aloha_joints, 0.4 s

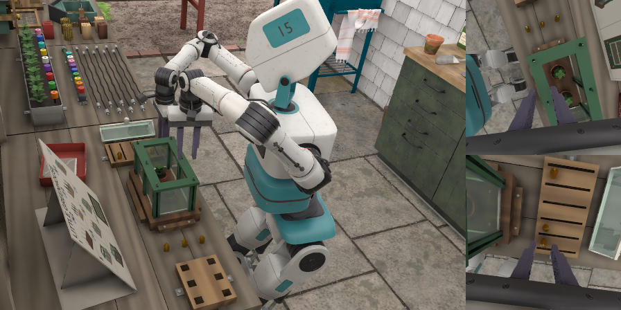R joints 117 56 -110 116 -76 86 -133, 404 -252 75, 0 0 -100, 16 -99 0, 34. L joints 137 14 -109 98 -45 81 -18, 367 18 202, 0 -1 -100, 100 -1 0, 34. Torso joints 299. Base. Camera 614 1207 1079, -26 -77 -58, -96 24 11
[2.395, 0.251, -1.905, 1.716, -0.791, 1.410, -0.318, 0.26, 2.035, 0.985, -1.926, 2.017, -1.328, 1.498, -2.323, 0.26, 0.299, 0.000, 0.000, 0.000]

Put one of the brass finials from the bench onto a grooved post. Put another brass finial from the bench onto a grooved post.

[2.377, 0.464, -1.878, 1.884, -0.866, 1.464, -0.597, 0.26, 2.035, 0.985, -1.926, 2.018, -1.329, 1.498, -2.322, 0.26, 0.299, 0.000, 0.000, 0.000]
